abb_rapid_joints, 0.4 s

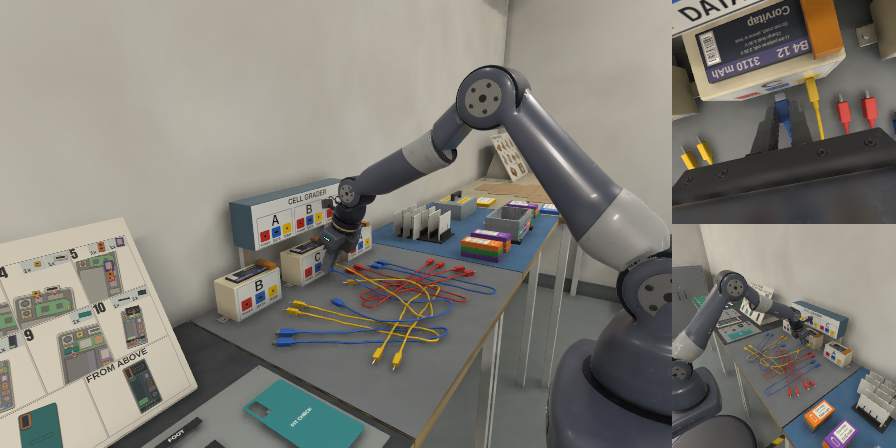R joints 3 50 68 2 37 -5, 698 -30 44, 42 0 -91, 0 -100 0, 16. Torso joints 417. Base. Camera 141 654 410, 59 -76 -28, -80 -60 -4
MoveAbsJ [3.2,50.1,67.6,2.2,37.4,-4.7], vmax, fine, tool0;
g_MoveTo 15.8;
Set_torso [417.5];
Set_base [0.0,0.0,0.0];

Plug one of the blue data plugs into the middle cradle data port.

MoveAbsJ [3.0,51.1,65.8,1.7,38.1,-3.7], vmax, fine, tool0;
g_MoveTo 0.0;
Set_base [0.2,0.0,0.0];
